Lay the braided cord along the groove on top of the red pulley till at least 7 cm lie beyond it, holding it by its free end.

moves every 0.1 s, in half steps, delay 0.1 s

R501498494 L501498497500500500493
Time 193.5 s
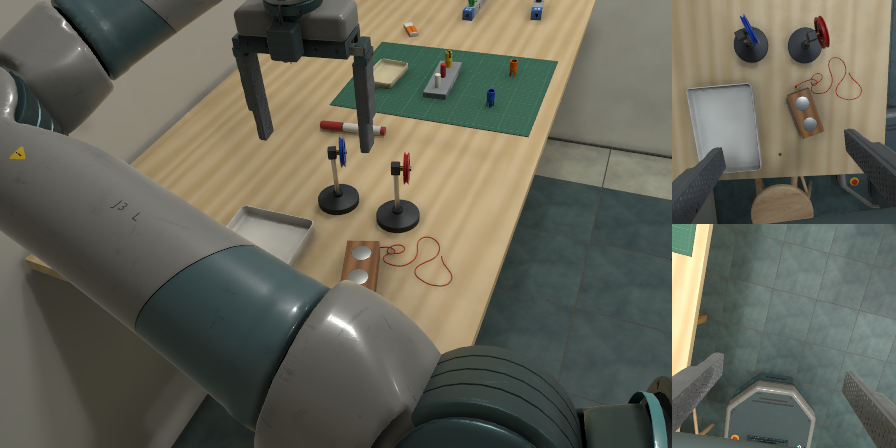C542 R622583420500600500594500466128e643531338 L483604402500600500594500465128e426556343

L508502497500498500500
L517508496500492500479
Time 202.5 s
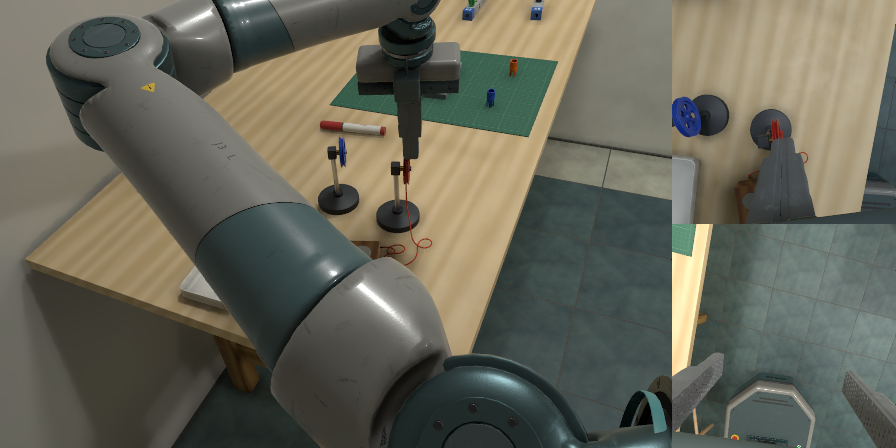C542 R622583420500600500594500466128e643531338 L515629426502599514599500486000e446559366

L505498533
L506500537
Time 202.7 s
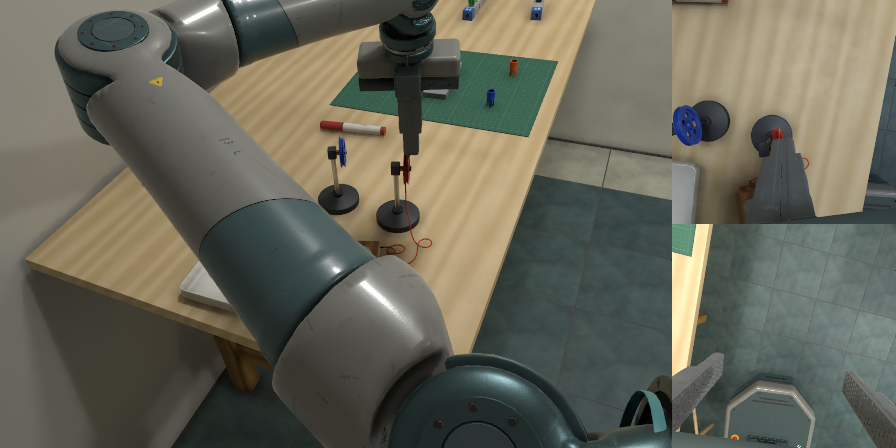C542 R622583420500600500594500466128e643531338 L516629429502599514599500486000e447558367

L505504543503500501500
L507510546
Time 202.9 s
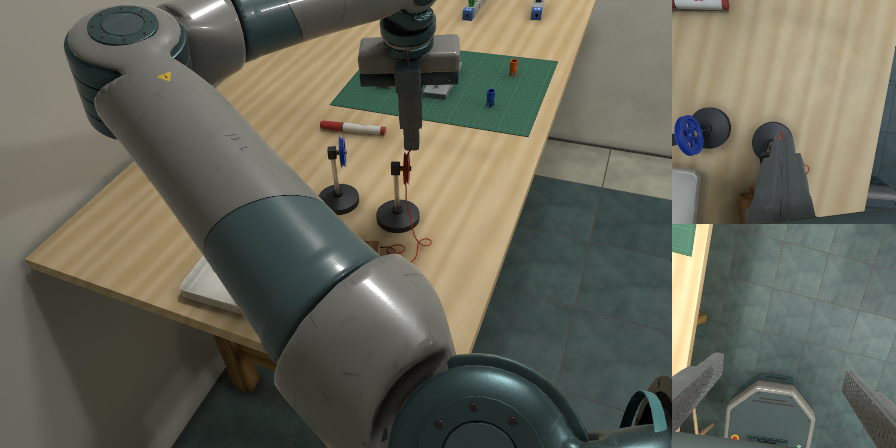C542 R622583420500600500594500466128e643531338 L516629432502599514599500486000e449557368

L505526540504500499500
L505540533
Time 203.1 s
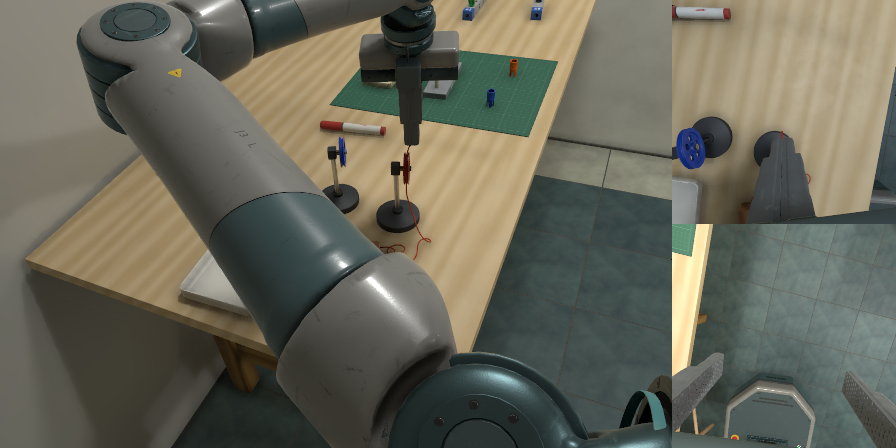C542 R622583420500600500594500466128e643531338 L517630436502599514599500486000e451558370

L504552524
L502556518504500499500e516520516
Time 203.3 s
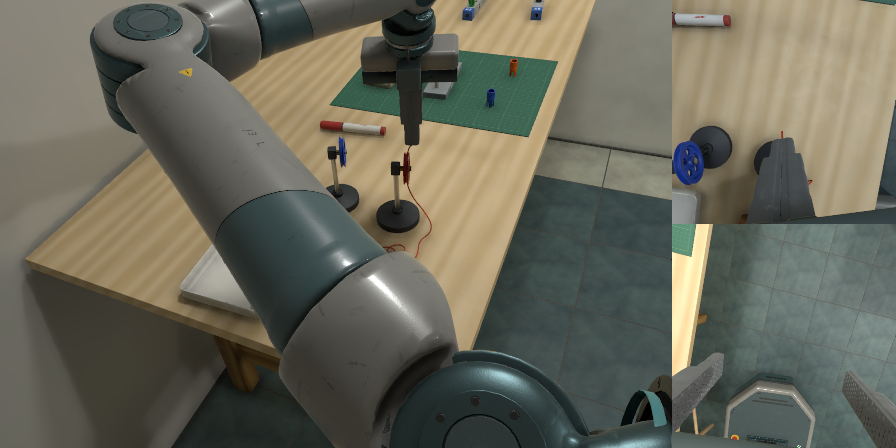C542 R622583420500600500594500466128e643531338 L517633439502599515599500486000e453559372

L503554515
L502550511
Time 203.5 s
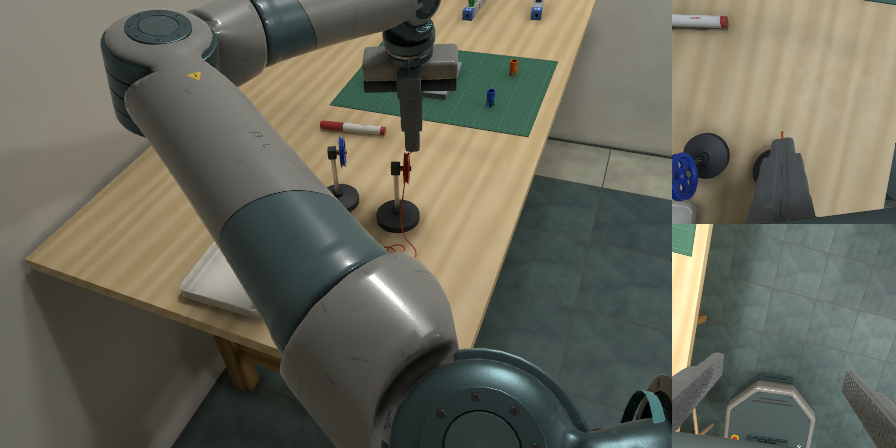C542 R622583420500600500594500466128e643530338 L517638441502599515599500486000e454561373

L503542508
L502534506
